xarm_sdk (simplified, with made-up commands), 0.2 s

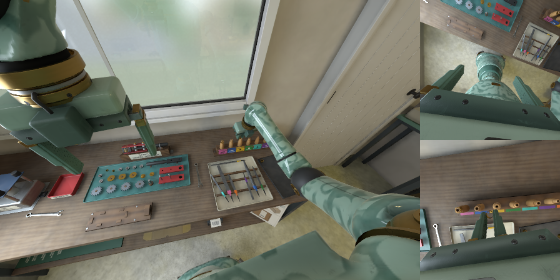R 595 -331 833, 33 0 -94, -1 -100 0, 15. L 339 86 1156, 1 -1 -100, 0 -100 1, 110. Base. Camera 152 -24 1349, 65 -21 -73, -30 -95 0
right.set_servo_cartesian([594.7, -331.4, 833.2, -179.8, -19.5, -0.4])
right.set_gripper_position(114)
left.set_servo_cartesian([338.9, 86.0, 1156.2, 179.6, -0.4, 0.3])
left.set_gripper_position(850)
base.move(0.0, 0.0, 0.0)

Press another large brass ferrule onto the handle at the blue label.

right.set_servo_cartesian([609.0, -301.2, 837.6, -179.8, -19.6, -0.3])
right.set_gripper_position(4)
left.set_servo_cartesian([338.9, 85.9, 1156.2, 179.6, -0.4, 0.3])
